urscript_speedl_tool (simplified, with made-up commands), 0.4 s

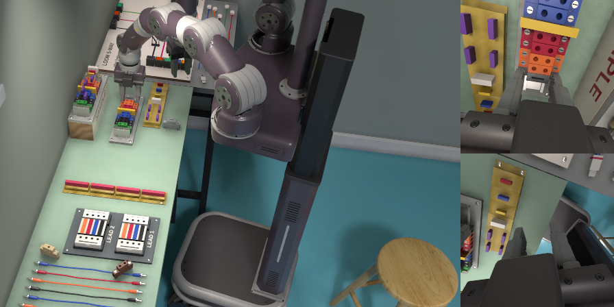R -31 1256 1576, 0 100 0, 90 1 43, 37. L -194 1325 1503, 0 100 0, -100 0 7, 39. Base. Camera 1378, 8 72 69, 99 -11 0

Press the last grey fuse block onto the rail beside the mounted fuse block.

right: speedl(in_tool([0.000, 0.000, 0.000, 0.00, 0.00, 0.00]), a=5)
right: rq_move(154)
left: speedl(in_tool([0.001, 0.000, -0.007, 0.00, 0.00, 0.00]), a=5)
left: rq_move(154)
set_base([0.000, 0.000, 0.000])
